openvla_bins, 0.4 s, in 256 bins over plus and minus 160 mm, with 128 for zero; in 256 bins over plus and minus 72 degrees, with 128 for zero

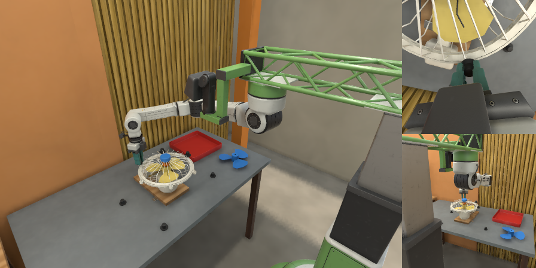R -321 140 1214, 1 88 47, -25 46 -85, 18. Base. Camera 873, -1 -88 -48

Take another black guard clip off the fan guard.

133 85 128 128 144 136 0 128 128 128
